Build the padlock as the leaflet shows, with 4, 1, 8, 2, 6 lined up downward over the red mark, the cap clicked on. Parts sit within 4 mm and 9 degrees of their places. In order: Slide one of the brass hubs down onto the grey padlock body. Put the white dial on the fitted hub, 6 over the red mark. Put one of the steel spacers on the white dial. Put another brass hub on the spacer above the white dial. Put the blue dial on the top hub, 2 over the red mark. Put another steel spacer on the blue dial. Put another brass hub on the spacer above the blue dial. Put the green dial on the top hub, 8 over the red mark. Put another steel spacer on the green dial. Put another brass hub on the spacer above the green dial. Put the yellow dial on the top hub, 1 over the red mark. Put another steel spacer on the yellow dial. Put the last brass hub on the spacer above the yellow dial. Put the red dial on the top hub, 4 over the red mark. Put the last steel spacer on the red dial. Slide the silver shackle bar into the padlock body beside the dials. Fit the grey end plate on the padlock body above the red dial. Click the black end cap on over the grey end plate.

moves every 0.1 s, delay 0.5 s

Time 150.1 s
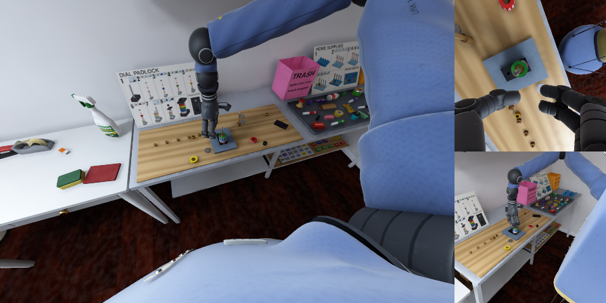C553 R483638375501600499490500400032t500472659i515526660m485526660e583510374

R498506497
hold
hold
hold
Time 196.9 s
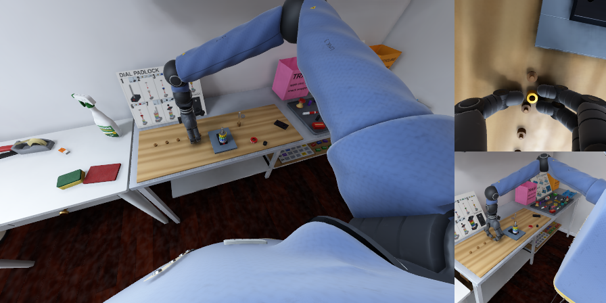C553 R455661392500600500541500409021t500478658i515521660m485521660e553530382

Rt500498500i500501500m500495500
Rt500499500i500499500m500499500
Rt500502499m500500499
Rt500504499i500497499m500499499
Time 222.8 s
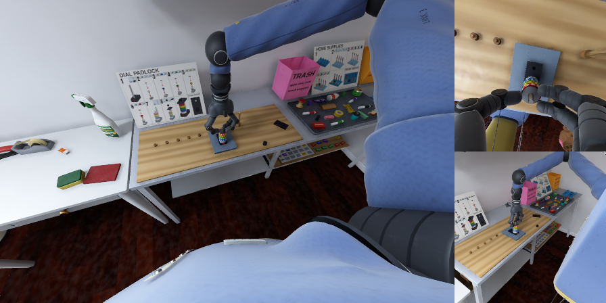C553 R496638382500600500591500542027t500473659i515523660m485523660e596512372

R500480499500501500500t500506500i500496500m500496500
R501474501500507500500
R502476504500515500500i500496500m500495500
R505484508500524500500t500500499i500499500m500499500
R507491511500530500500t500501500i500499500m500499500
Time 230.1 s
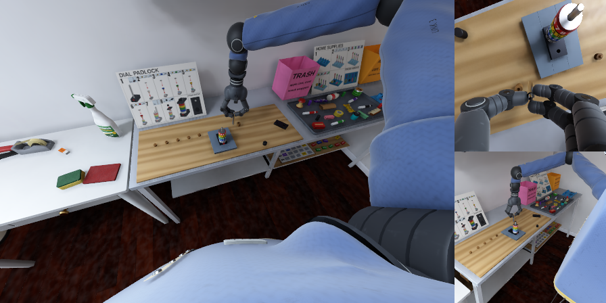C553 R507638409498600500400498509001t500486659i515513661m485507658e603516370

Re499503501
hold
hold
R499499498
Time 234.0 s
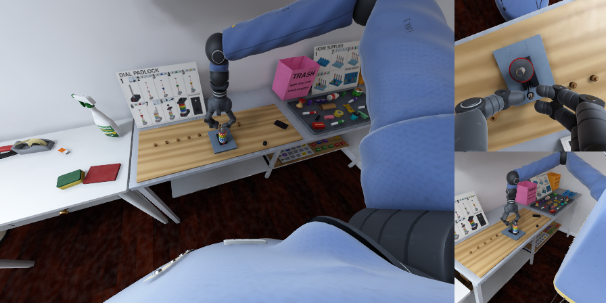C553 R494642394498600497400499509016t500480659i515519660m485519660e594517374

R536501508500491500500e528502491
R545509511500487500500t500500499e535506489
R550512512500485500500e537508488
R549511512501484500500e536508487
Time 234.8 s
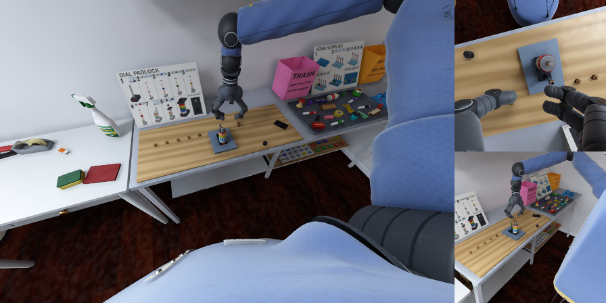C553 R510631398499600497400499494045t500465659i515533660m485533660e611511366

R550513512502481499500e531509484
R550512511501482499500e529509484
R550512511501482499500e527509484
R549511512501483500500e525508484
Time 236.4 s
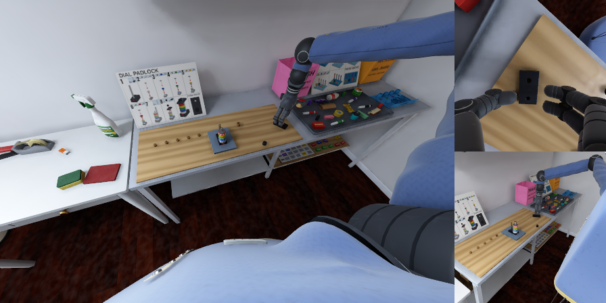C553 R583652417500600500437500422045t500465659i515533660m485533660e652526343

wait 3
R499504499
R498511500
R498514500
R498513499e501514503
R499509499e502515502
R500506499e504515500
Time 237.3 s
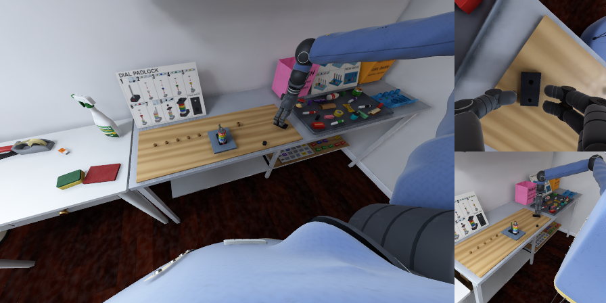C553 R583652417500600500437500422045t500465659i515533660m485533660e652526343

hold
R499499498500499500500
hold
R499498499
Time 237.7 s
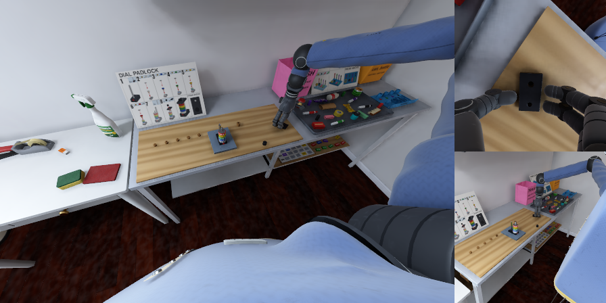C553 R582658417500600500437500422045t500465659i515533660m485533660e652531344

Rt500502500i500496500m500496500
Rt500503500i500495500m500495500
Rt500506500i500495500m500495500
Rt500505500i500495500m500495500
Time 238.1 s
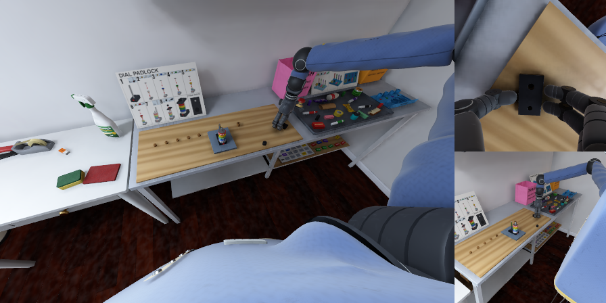C553 R582660417500600500438500422045t500465659i515533660m485533660e652533344

Rt500501500i500501500m500495500
Ri500498499m500499499
Rt500502498i500497498m500498498
R499496499i500497499m500499499
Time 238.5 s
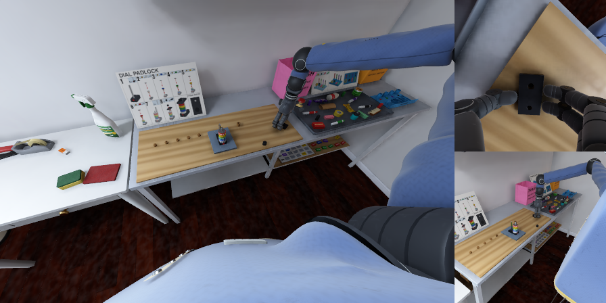C553 R582660417500600500438500422039t500468659i515529660m485530660e652533344

R499492499t500503499m500498500
R495485498500501500500i500498500m500498500
R488478496500502500500t500503499i500497499m500497499
R472476492500505500500t500504499i500496499
R458478487500507500500m500496499e483491513
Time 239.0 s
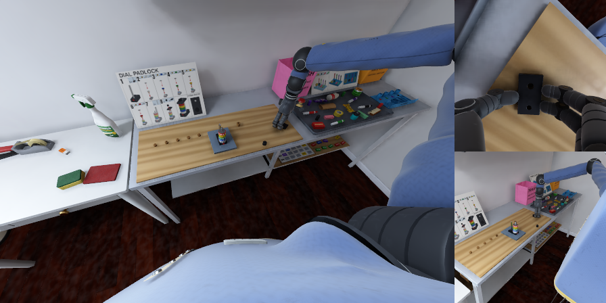C553 R582660417500600500438500422036t500469658i515528660m485528659e652533344

R449481485500508499500t500505498i500495499e477491518
R448482485500509500500t500506497m500495498e474491519
R448483484499510500500t500507497i500494498e474492519
R448482485499511500500m500494498e472491519
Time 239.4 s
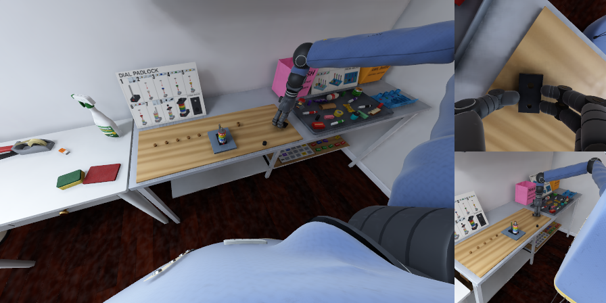C553 R579653416500600500436500423034t500470658i515527660m485527660e651530345

R448483484499511500500e471493519
R447482484500511501500e468490518
R447482484500511501500e464478516
R447482485500512500500e461477516
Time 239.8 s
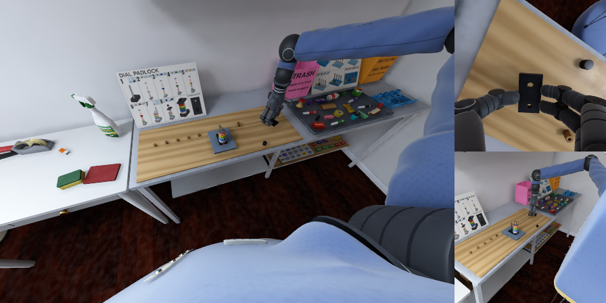C553 R559646410501600500427501432034t500470659i515527660m485527660e641525352

R448482484499511500500e462485516
R447483484499511501500e464492515
R448483485500510501500e462494515
R449483485500509500500e462494514
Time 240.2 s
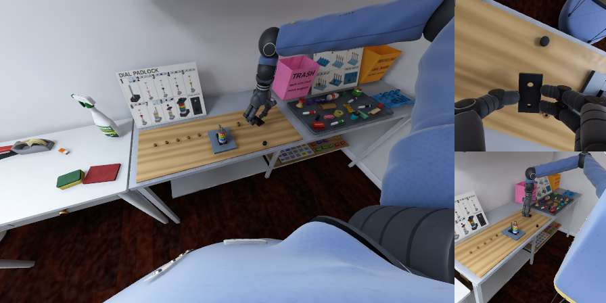C553 R537639404500600500417501445034t500470659i515526660m485527660e627518360

R452484485499507500500e462488511
R459486487499506500500e463478505
R469489490500504501500e473480501
R480492494
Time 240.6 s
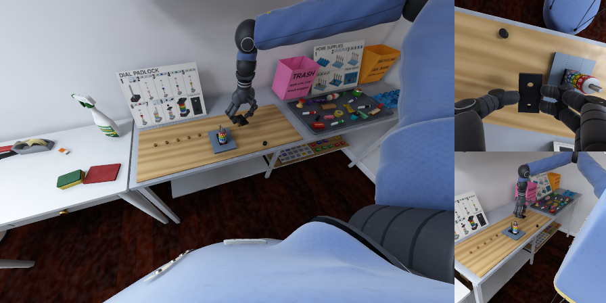C553 R515632398500600500409500460034t500470659i515526660m485527660e611512366

R491496496500501501500
hold
hold
R499498499
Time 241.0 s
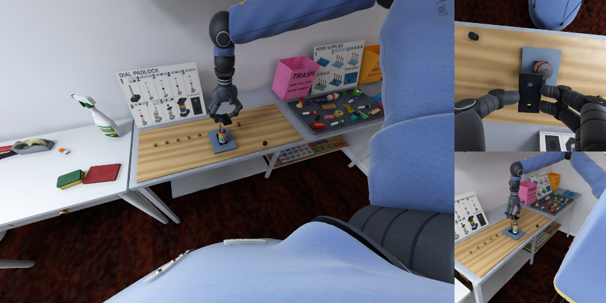C553 R497627393501600500405501469034t500470659i515526660m485527660e595504369

hold
hold
hold
hold
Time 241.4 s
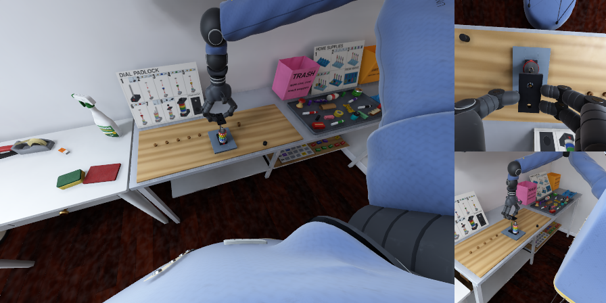C553 R493626392500600500404500471034t500470659i515526660m485527660e594504369

hold
hold
hold
hold
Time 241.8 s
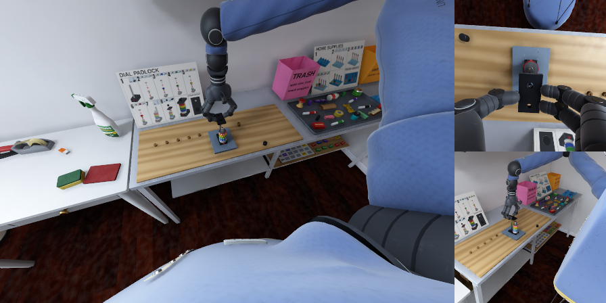C553 R493626392500600500404500471034t500470659i515526660m485527660e594504369

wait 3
R501501490501499500500
R503504483502499500500
R503507483
R502509489
R500509495
R499506498
R499502499
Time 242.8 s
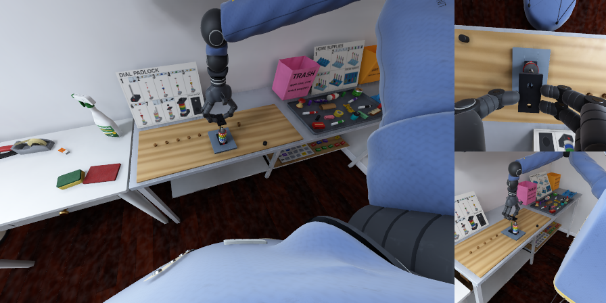C553 R494627389500600501405500470034t500470659i515526660m485527660e595504369

hold
hold
hold
R499499499
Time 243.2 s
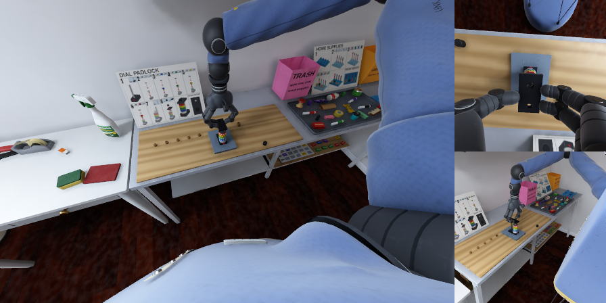C553 R495631386500600502405500470034t500470659i515526660m485527660e595507370

R499501499
R499503499
R500504499
R500505499
R499505498
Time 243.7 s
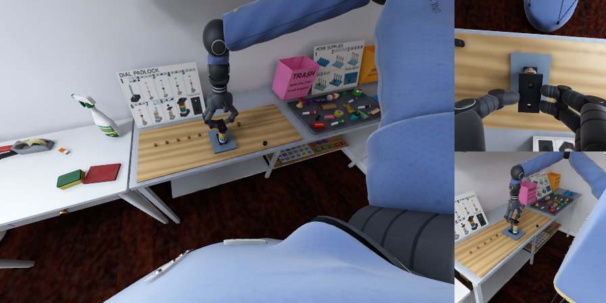C553 R495631386500600502405500470034t500470659i515526660m485527660e595507370

R499504498
R499502499
hold
hold
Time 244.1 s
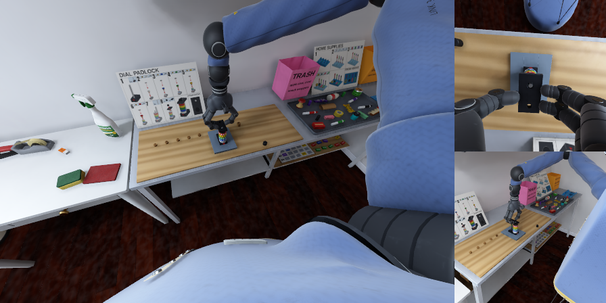C553 R495633386500600501405500470034t500470659i515526660m485527660e595508371

hold
Rt500504499i500497499m500497499
Rt500501500i500499500m500499500
Rt500498500i500502500m500502500
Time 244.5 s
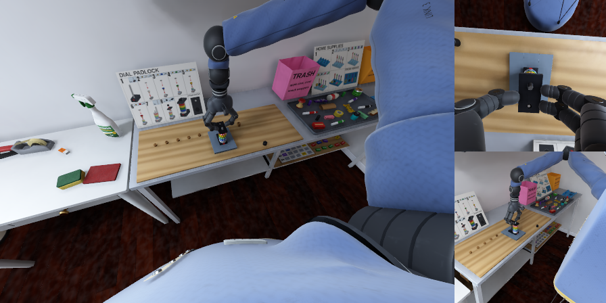C553 R495635386500600501405500470034t500470659i515526660m485527660e595509371

Rt500497500i500503500m500503500
Rt500495500i500505500m500505500
Rt500497500m500504500
Ri500503500
hold
R499494499t500506500i500495500m500495500e501495498
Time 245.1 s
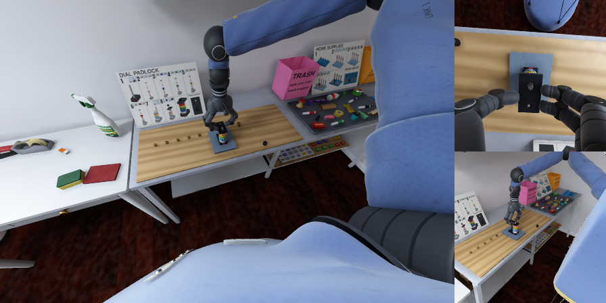C553 R495635386500600502405500470036t500469659i515528660m485528660e595509371

R499484499t500509500
R506478498t500506500i500494500m500495500
R518479496t500503500i500495500m500495500
R532487495t500502500
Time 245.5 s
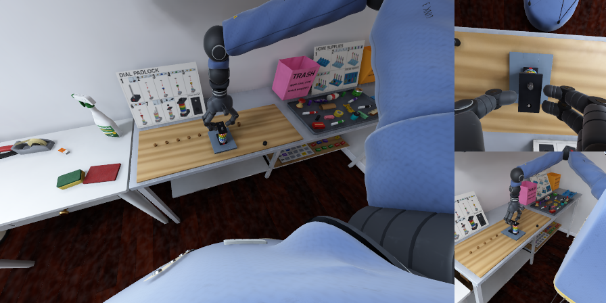C553 R495635386500600502405500470043t500466659i515532661m485532660e595509371

R546496494e545502484
R553506493t500499499i500498499m500499499e550507482
R552515493t500501499i500497499m500497499e548514483
R550522493499500499500t500500499i500499499m500499499e544520485
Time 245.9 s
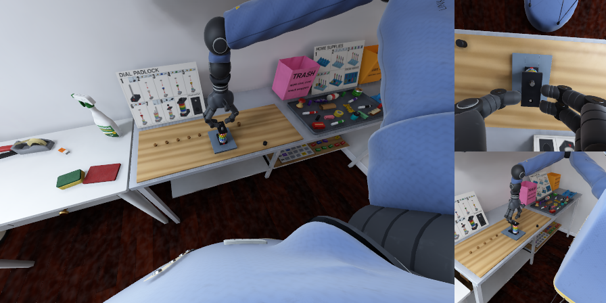C553 R498628386500600502405500470030t500473659i515525660m485526660e599505368

R549526494t500503499i500498499m500497499e543521484
R547527493499500499500t500501501i500501501m500501501e542522483
R547528493i500501501m500501501e540524482
R545527494e538523481
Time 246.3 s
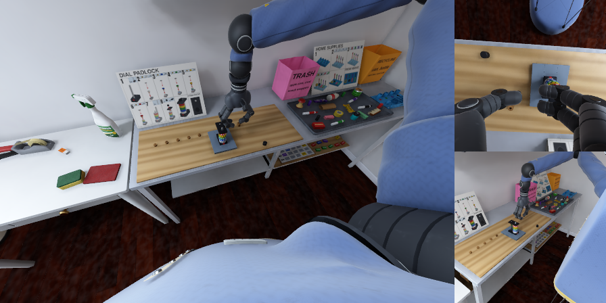C553 R518630384499600502405500470026t500474658i515523660m485523660e618507361

R541526494e533521482
R531521495
R520515496
R510509498
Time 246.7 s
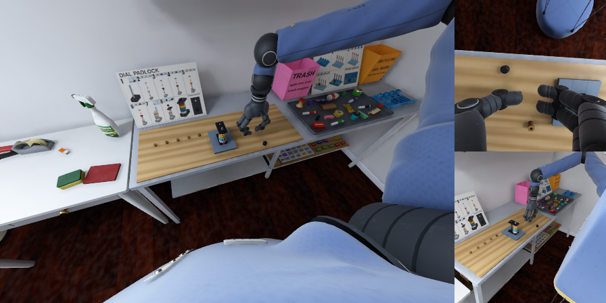C553 R539642381500600500405500469024t500476659i515522660m485522660e636516354

hold
hold
hold
hold
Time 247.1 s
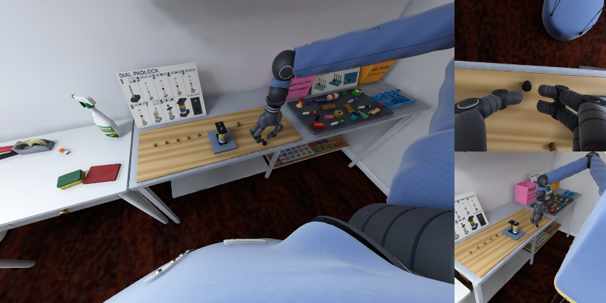C553 R552652380500600500405500470024t500475659i515522660m485523660e646523348

hold
hold
hold
R499505499
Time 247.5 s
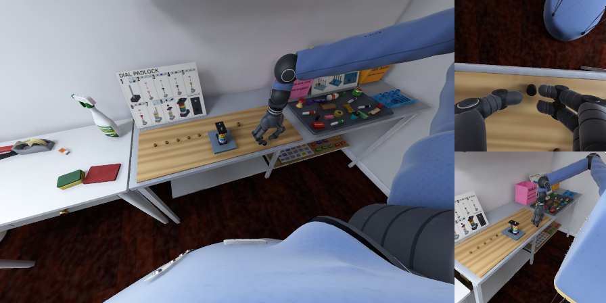C553 R553653380500600500405500469024t500475659i515522660m485523660e647524347

R500511498
R500514498
R500513499
R499509499500500500500
R499506499
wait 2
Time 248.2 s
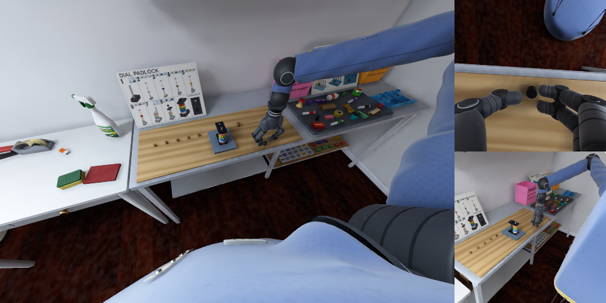C553 R554657380500600500405500469024t500475659i515522660m485523660e646526348

hold
hold
Rt500505500i500496500m500496500
Ri500495500m500495500
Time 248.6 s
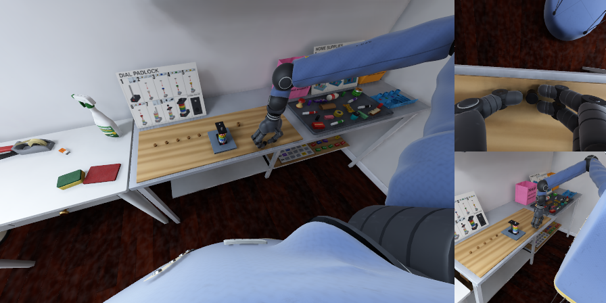C553 R554660380500600500405500469024t500475659i515522660m485523660e646528349

Rt500505500i500495500m500495500
Rt500504500i500495500m500495500
Ri500495500m500495500
Rt500498500i500495500m500499500
Rt500500498i500499499m500499499
Rt500504496i500497497m500497497
